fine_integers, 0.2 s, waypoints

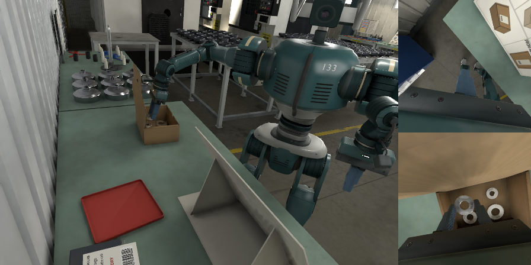R 205 -557 965, 21 -16 -97, -64 -77 -1, 43. L 350 202 1050, 1 -1 -100, 0 -100 1, 0. Base. Camera 992 82 1454, -78 -39 -49, -50 86 9
20519,-55731,96495,28571,-10258,3850,4298,34956,20196,105023,31337,-8,149,0,0,0,0

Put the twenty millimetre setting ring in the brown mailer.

20519,-55731,88495,28602,-10243,3734,3485,34982,20173,105020,31409,-19,250,0,-14,-25,-2
